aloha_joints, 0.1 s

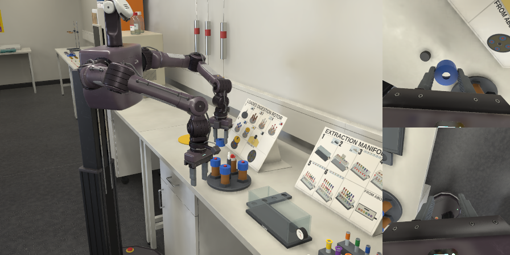R joints 102 41 -125 78 -65 14 -31, 556 -305 170, 0 0 -100, -37 -93 0, 53. L joints 81 47 -99 92 -74 -7 32, 487 235 123, 0 0 -100, 98 -22 0, 47. Torso joints 929. Base. Camera 981 -1512 810, -33 89 -32, 94 34 -2
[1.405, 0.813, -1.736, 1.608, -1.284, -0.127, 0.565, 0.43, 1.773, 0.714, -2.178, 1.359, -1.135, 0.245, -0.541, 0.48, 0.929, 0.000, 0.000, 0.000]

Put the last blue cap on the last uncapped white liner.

[1.451, 0.642, -1.758, 1.474, -1.298, -0.074, 0.715, 0.34, 1.772, 0.714, -2.178, 1.359, -1.134, 0.245, -0.541, 0.48, 0.930, 0.000, 0.000, 0.000]
